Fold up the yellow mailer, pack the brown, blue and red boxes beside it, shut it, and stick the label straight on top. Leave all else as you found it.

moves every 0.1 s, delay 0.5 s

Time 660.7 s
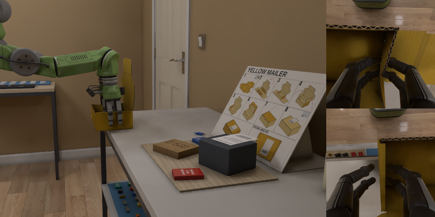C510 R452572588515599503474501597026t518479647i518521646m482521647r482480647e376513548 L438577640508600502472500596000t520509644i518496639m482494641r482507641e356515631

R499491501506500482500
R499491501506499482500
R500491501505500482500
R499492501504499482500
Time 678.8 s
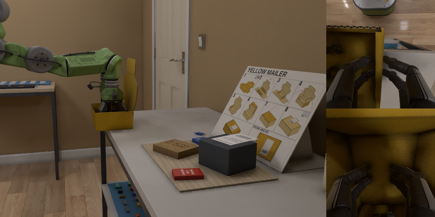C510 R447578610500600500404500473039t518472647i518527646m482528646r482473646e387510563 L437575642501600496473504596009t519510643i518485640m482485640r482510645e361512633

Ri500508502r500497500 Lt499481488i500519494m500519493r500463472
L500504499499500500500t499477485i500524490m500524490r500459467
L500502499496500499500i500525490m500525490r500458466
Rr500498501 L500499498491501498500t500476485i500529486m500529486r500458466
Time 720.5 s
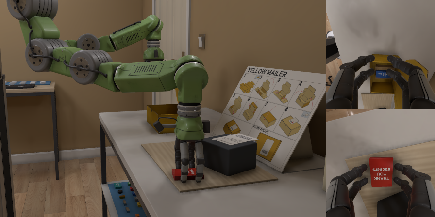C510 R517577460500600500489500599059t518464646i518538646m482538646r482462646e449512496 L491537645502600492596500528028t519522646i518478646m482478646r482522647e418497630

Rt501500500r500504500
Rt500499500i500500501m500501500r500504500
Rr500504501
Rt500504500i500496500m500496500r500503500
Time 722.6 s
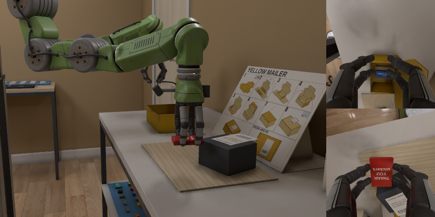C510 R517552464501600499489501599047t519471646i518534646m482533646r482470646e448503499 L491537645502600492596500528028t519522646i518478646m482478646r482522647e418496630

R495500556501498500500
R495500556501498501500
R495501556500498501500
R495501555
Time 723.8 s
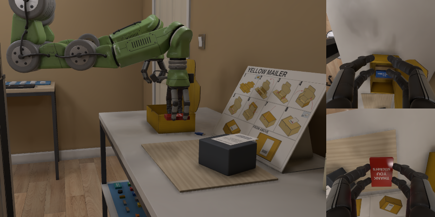C510 R512553531500600499483501598047t519471646i518534646m482533646r482470646e436504525 L491537645502600492596500528028t519522646i518478646m482478646r482522647e418497630

R495500554501498500500
R495500554
R495500553501498500500
R495500553
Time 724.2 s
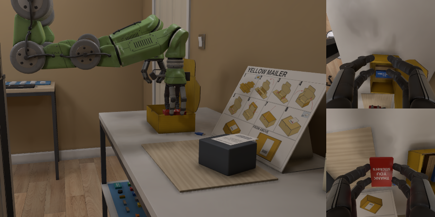C510 R511554553500600499481501598047t519471646i518534646m482533646r482470646e437504533 L491537645502600492596500528028t519522646i518478646m482478646r482522647e418497630

R496500553
R496500553501499500500
R495500553501498500500
R495500550
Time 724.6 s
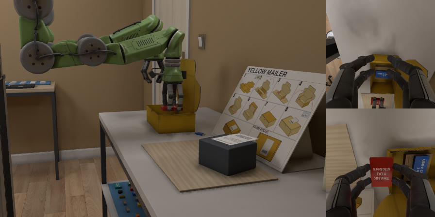C510 R509554575500600499479501598047t519471646i518534646m482533646r482470646e440501542 L491537645502600492596500528028t519522646i518478646m482478646r482522647e418497630

R497499532501499499500
R498499512
hold
hold
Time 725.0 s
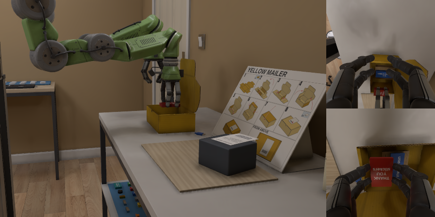C510 R508555597499600499477500597047t519471646i518534646m482533646r482470646e445498554 L491537645502600492596500528028t519522646i518478646m482478646r482522647e418497630

hold
R500499499
R502507500
R504521500
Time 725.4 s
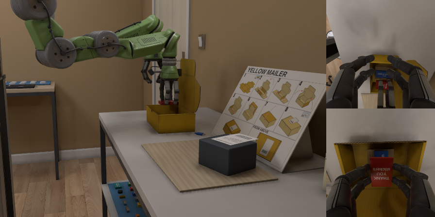C510 R507555606500600500476500597047t519471646i518534646m482533646r482470646e446496558 L491537645502600492596500528028t519522646i518478646m482478646r482522647e418497630

R505530500
R503530500
R501523499
R499516499
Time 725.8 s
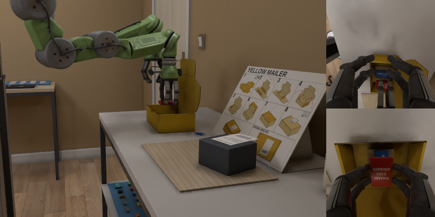C510 R508556606500600500476500597047t519471646i518534646m482533646r482470646e446497558 L491537645502600492596500528028t519522646i518478646m482478646r482522647e418497630

R499508499
hold
hold
hold
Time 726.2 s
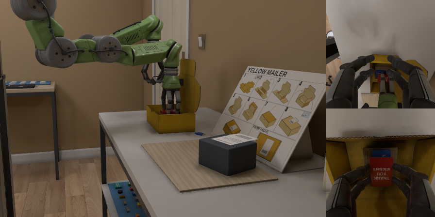C510 R509567606499600500476500597047t519471646i518534646m482533646r482470646e448501559 L491537645502600492596500528028t519522646i518478646m482478646r482522647e418497630

hold
hold
R499501499t500504499i500494499m500494499r500505499
Rt499500500i500499500m500499500r500501500
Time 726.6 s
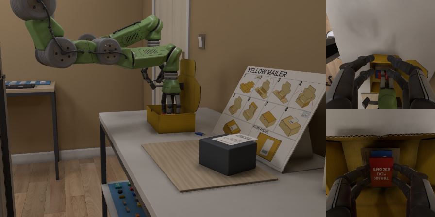C510 R509569606500600500476500597047t519471646i518534646m482533646r482470646e448502559 L491537645502600492596500528028t519522646i518478646m482478646r482522647e418497630

Rt500499500i500501500m500501500r500499500
Rt500498500i500502500m500502500r500498500
Rt500498500i500502500m500502500r500498500
Rt500497500i500503500m500503500r500497500
Rt500492500i500506500m500506500r500493500
Ri500505500m500505500
Ri500502500m500502500
Ri500499500
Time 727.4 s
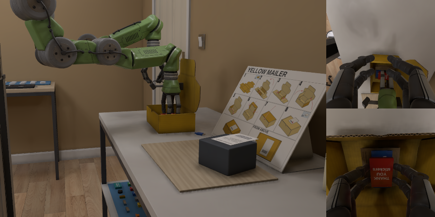C510 R509570606500600500476500597051t518469647i518536646m482535646r482468646e448503559 L491537645502600492596500528028t519522646i518478646m482478646r482522647e418497630

R499495499
R499488499
R499477499e502497501 Le502499501
R499465499
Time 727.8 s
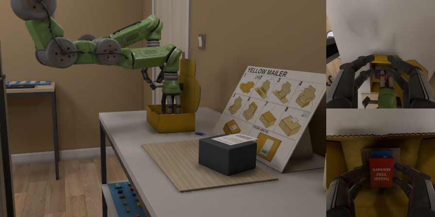C510 R509570606500600500476500597063t518462647i518541646m482540646r482462646e448503559 L491537645502600492596500528028t519522646i518478646m482478646r482522647e418497630

R499466500
R499480500
R499495499
hold
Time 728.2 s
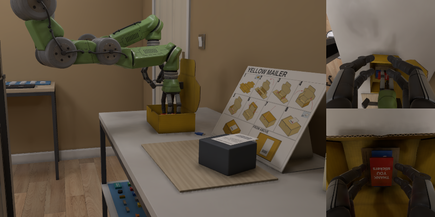C510 R509567606500600500476500597063t518461647i518540646m482540646r482461646e447502559 L491537645502600492596500528028t519522646i518478646m482478646r482522647e418496630

hold
R501488485501484499500t500506500i500494500m500494500r500505500 L504492495500497500500
R503476470502468499500t500511500i500489500m500489500r500511500 L509484491500493500500
R505470462502461499500t500512500i500488500m500488500r500512500 L512479489500492501500
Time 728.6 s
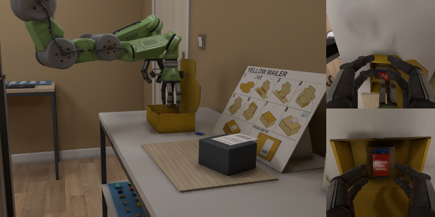C510 R509557606500600500476500597063t518461647i518540646m482540646r482461646e448498559 L491537645502600492596500528028t519522646i518478646m482478646r482522647e418496630

R505471461502460499500t500512500i500488500m500488500r500512500 L513481489500492501500
R505472462502460499500t500504499i500495499m500495499r500505499 L515484494499495500500
R505471463502459499500t500515495i500478493m500478493r500521493 L517487499498499499500
R505470463502459499500t500502500i500497500m500497500r500503500 L518490504498503499500
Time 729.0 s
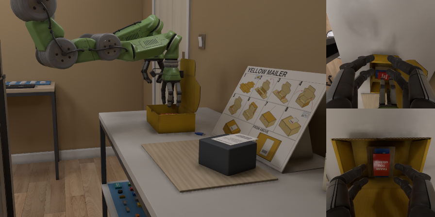C510 R510554603501600501463499593058t518464647i518537646m482537646r482463646e446499555 L492535644502600492595500530028t519522646i518478646m482478646r482522647e419494630

R505471463502460499500t500509498i500488497m500488497r500512497e505485483 L519492506498504498500
R506472464502461499500t500518493i500476490m500476490r500524490 L520493506498505498500
R509472467502463499500t500497501i500505502m500505502r500495502 L520493506498505498500
R523478482503472499500 L520494506498506498500
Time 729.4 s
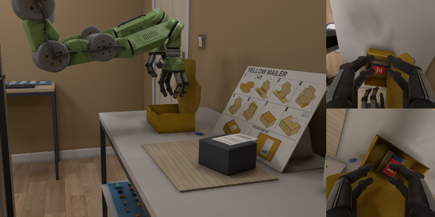C510 R512542588501600505419498559034t518476646i518525646m482525646r482475646e446498547 L498528641502600491592502539028t519522646i518478646m482478646r482522647e425487630

R539482499505483500500t500487505r500484506 L520493507498506497500
R548485508506488500500 L521493508498505497500
R546485509505490499500 L519494507498505498500
R528490506504494499500 L511495504
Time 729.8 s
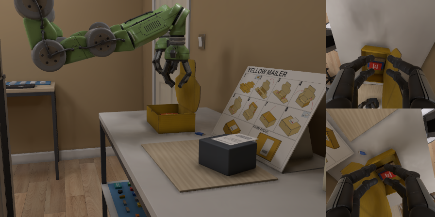C510 R515531573499600509400498507000t518492641i518505640m482506641r482494640e448492541 L507525643502599488594502533028t519522646i518478646m482478646r482522647e434482633

R509494502
hold
R497498499500501498500 L497497499500500499500
R498500500 L498499499
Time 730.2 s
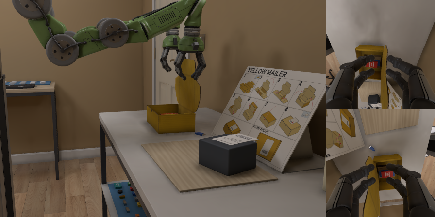C510 R531524572495599515402498480027t518478646i518521646m482522646r482478647e464484542 L516523646503599484597501526028t519522646i518478646m482478646r482522647e441478637

hold
hold
hold
hold
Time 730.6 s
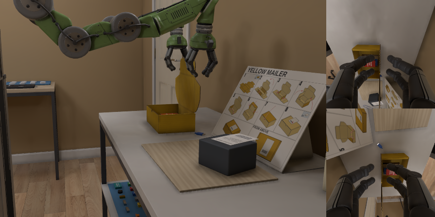C510 R535522573495598517403499477028t518478647i518522646m482522646r482478647e467482542 L517522647504599483597500523028t519522646i518478646m482478646r482522647e442477637

hold
hold
R498499500
hold
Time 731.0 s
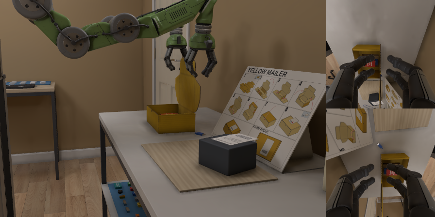C510 R536522574496598517403500477028t518478647i518522646m482522646r482478647e467483542 L518522647504599483597500523028t519522646i518478646m482478646r482522647e442477637

hold
hold
R498510502e502500500 L498510498e502511500
R497520504500500501500e500501501 L498521497e503518500
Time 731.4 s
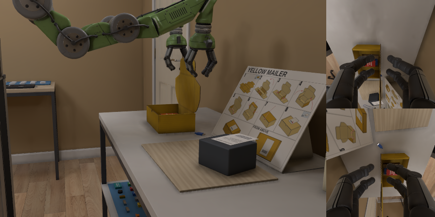C510 R535522574496598517403500478028t518478647i518522646m482522646r482478647e466483542 L517522647504599483597500523028t519522646i518478646m482478646r482522647e442477637

R497525505e500501503 L499526496e502520499
R498522504e500501501 L500522496500500500500e502515499
R498521503e500501501 L499521495e502515499
R497518503 L498518496
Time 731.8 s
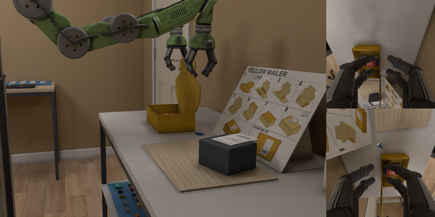C510 R536523574496598517403500478028t518478647i518522646m482522646r482478647e466483542 L518523647504599483597500523028t519522646i518478646m482478646r482522647e442479637

R497511501 L498511497
hold
R499499500
hold
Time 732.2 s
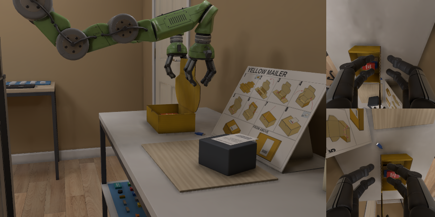C510 R535533576495598517403499477028t518478647i518522646m482522646r482478647e465483543 L518533645503599483597501523028t519522646i518478646m482478646r482522647e442486636

Rt500503500i500498500m500498500r500503500 Lt500498500i500502500m500502500r500497500
Rt500505500i500496500m500495500r500505500 Lt500495500i500505500m500505500r500495500
Rt500505500r500505500
Rt500505500i500496500m500495500r500505500 Lt500495500i500505500m500505500r500495500
Rt500505500i500496500m500495500r500505500 Lt500495500i500505500m500505500r500495500
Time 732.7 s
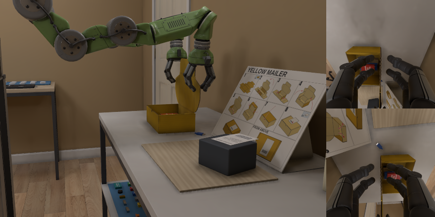C510 R535536577495598517403499477028t518478647i518522646m482522646r482478647e464485543 L518536645504599483597500523028t519522646i518478646m482478646r482522647e442488636

Rt500505500i500496500m500495500r500505500 Li500505500m500505500r500495500
Rt500505500i500496500m500495500r500505500 Lt500495500i500505500m500505500r500495500
Rt500505500i500495500m500495500r500505500 Lt500495500i500505500m500505500r500495500
Rt500505500m500495500r500505500 Li500505500m500505500r500495500
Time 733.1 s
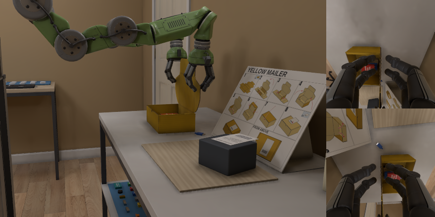C510 R535536577495598517403499478019t518484647i518518646m482517646r482483647e464485543 L518536645504599483597500523018t519517646i518483646m482483646r482517647e442488636

Rt500505500i500495500m500495500r500506500 Lt500495500i500505500m500505500r500495500
Rt500504500i500495500m500495500r500506500 Lt499495500i500505500m500505500r500495500
Rt500503500i500495500m500499500 Li500501500m500505500r500499500
Rt500507497i500491497m500490496r500510496 Lt500488494i500519490m500518491r500481490
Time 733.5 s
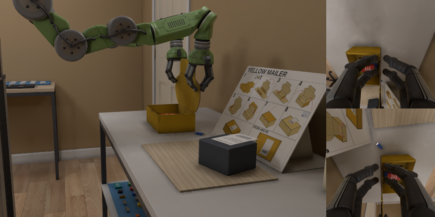C510 R535536577495598517403499478008t518490647i518514646m482512647r482489647e464485543 L518536645504599483597500523007t519511646i518489647m482488647r482512647e442488636

Rt500520488i500473484m500471483r500528482 Lt500476485i500536476m500534476r500465476
Rt500530478i500459468m500457467r500542466 Lt500468476i500546461m500544461r500455461
Rt500533476i500456463m500455462r500544461 Lm500543463r500456463
Rt500531477 Li500544463
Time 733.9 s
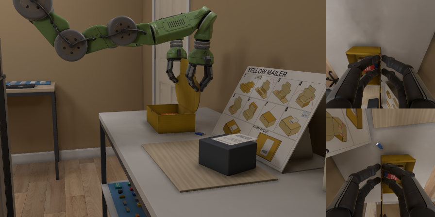C510 R535536577495598517403499477000t518494647i518510647m482509647r482493648e464485543 L518536645504599483597500523000t518507647i518491647m482492647r482508647e442488636

R498499499r500543463 Lt500470478
Lr500457464
hold
hold
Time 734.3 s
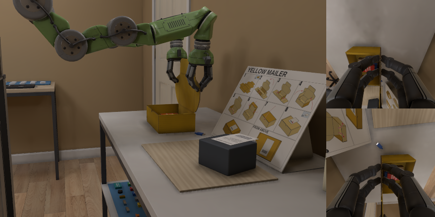C510 R535536577495598517403499477000t518496646i518508646m482507646r482495646e464485543 L518536645503599483597501523000t518505645i518493646m482494646r482506646e442488636

R496499499500506500500 L496499499500492500500
R494499499500513500500e495510499 L494499498500485500500e498501500
R492499498500517500500e493512499 L492499497500481500500e492505498
R492498499500518500500 L492498497500481500500
R492498500500518500500 L492498497500481500500
R492500500500518500500 L493499496500481500500
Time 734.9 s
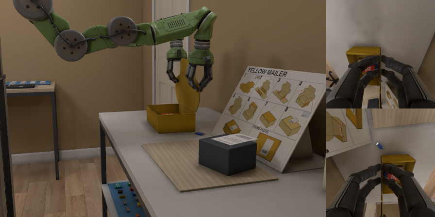C510 R535536577496598517402499480000t518496645i518508646m482507646r482495646e464485543 L518536644504599483596501527000t519505645i518493646m482494646r482506646e441489636

R493500500500519499500 L494500496500481500500
R492500500500519499500 L494499496500481499500
R491499501501519499500 L492499495500482498500
R490500501501518498500 L491499494500482497500
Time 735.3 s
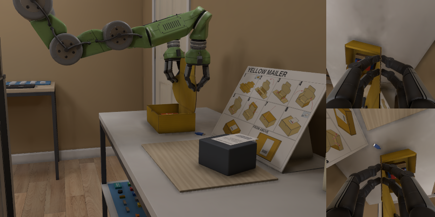C510 R532536576500598517400499505000t518496646i518508646m482507646r482496646e459489542 L515536644508599485586500551000t519505645i518494646m482494646r482506645e437491634

R489500501501518497500 L491500493500481496500
R489500501502518496500 L491500493500481496500
R489501502502519496500 L491501493500482496500
R489501502503519496500 L492501493499482496500
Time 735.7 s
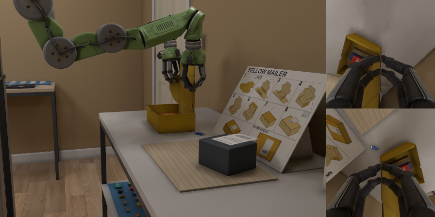C510 R530536577506598517405501531000t518496646i518508646m482507646r482496646e454492541 L513536642513598488570499572000t519505645i518494646m482494646r482506645e432494632

R490502502503519496500 L492501493499482495500
R490502502503518496500e484514499 L492502493499482494500e491506496
R489502503504518495500 L491502492499482494500
R488503503505518494500 L491503492499481493500
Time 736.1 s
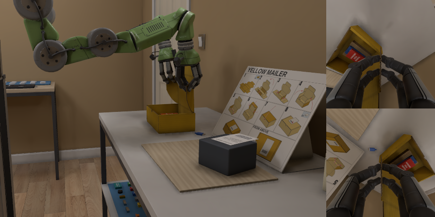C510 R526537577516597516416505554000t518496645i518508646m482507646r482495646e446496540 L510537640521598493549496587000t519505645i518494646m482494646r482506645e425499629

R488503503505518494500 L491503491499481492500
R488504503505518494500 L491504491499482491500
R488505503507518492500 L491505491498482490500
R487506503508518491500 L490506491497483489500
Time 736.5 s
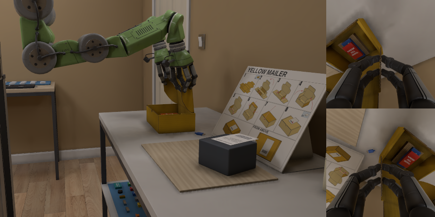C510 R522538578526596515433506574000t518496645i518508646m482507646r482496646e438501539 L508538637529596498525494597000t519505645i518494646m482494646r482506645e417503625

R487507503508518491500 L490507491497483488500
R487508503508517490500 L489508491498483486500
R484513501509513484500 L486513491499486481500
R480519499510509478500 L483519491502491476500
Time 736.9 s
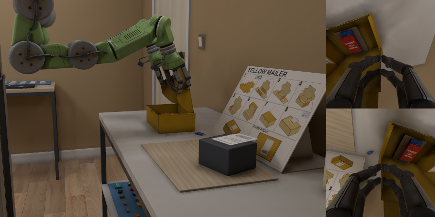C510 R518539579538591514455505589000t518496645i518508646m482507646r482495646e429506538 L505539634540591506498494600000t519505645i518494646m482494646r482506646e408509622

R479524496510504473500 L480524493505496473500
R481526495508501472500 L481526495507499471500
R485526495506499472500 L484527497508501473500
R488525496504498475500 L488525498508502476500r499457465
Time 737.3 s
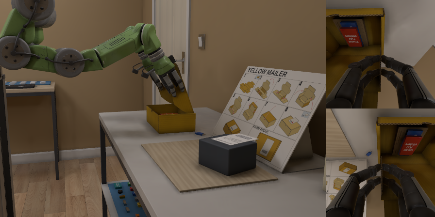C510 R514543580555582513477500597000t518496645i518508646m482507646r482495646e416514533 L501543631555582514475501597000t519505645i518494646m482494646r482506646e393517619

R492516498503498484500 L493517498505502485500
R497507500 L496508499502501493500
L499502500
hold
